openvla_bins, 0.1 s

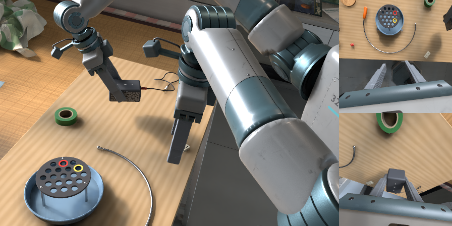R -144 -65 1133, 39 67 63, -12 -64 76, 55. L 13 61 779, -19 74 64, 11 -63 77, 68. Camera 755, 12 -77 -63

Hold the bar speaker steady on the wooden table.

131 133 122 126 138 137 89 128 127 138 128 136 135 121
